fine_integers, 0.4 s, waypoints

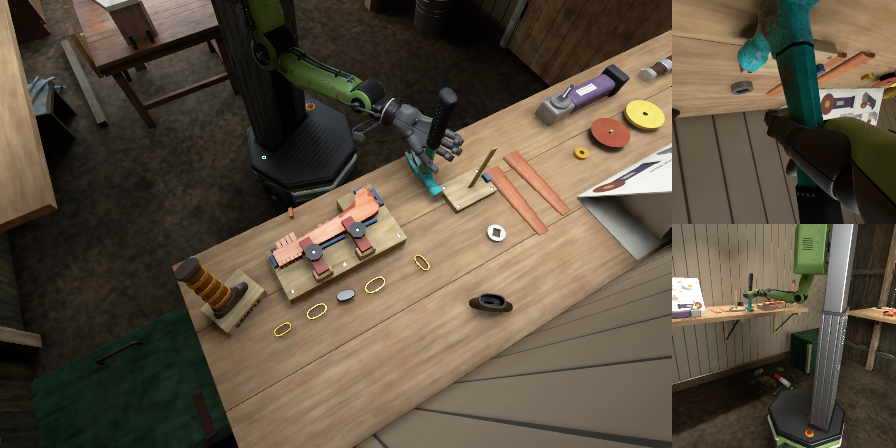R 685 -318 1001, 77 -50 40, 63 55 -55, 0, tips 65 94 81, 23 81 105, 4 84 111, -13 79 106. Base. Camera 758 -824 1623, -24 36 -90, 83 55 -1
68506,-31846,100111,-422,12287,-10657,0,6477,9420,8142,2280,8050,10490,445,8434,11083,-1342,7868,10580,0,0,0

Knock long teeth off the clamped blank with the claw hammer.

68927,-28777,100241,-1290,11984,-11069,0,4026,10679,7506,2482,7964,10489,433,8437,11106,-1338,7853,10575,0,0,-1
